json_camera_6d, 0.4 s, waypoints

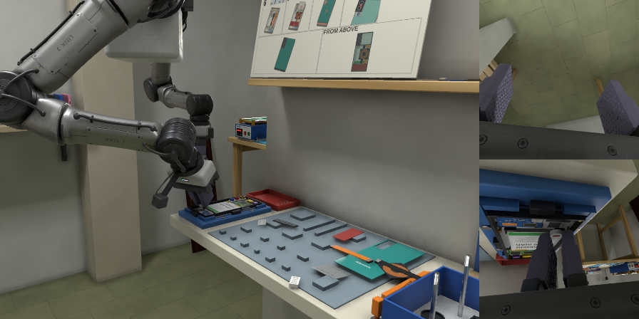R -84 88 902, 25 73 64, -88 -11 46, 11. L -140 -21 1381, -1 98 21, -11 -21 97, 94. Base. Camera 314, 1 -98 -21
{"right": {"position": [-0.084, 0.088, 0.902], "rotation": [-0.403, 0.679, -0.613, -0.881, -0.108, 0.460], "gripper": 0.011}, "left": {"position": [-0.140, -0.021, 1.381], "rotation": [-0.993, 0.014, -0.114, -0.115, -0.205, 0.972], "gripper": 0.094}, "base": [0.000, 0.000, 0.000]}

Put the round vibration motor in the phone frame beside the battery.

{"right": {"position": [-0.084, 0.094, 0.902], "rotation": [-0.404, 0.679, -0.613, -0.881, -0.108, 0.460], "gripper": 0.008}, "left": {"position": [-0.140, -0.021, 1.381], "rotation": [-0.993, 0.014, -0.114, -0.115, -0.205, 0.972], "gripper": 0.094}, "base": [0.000, 0.000, 0.000]}
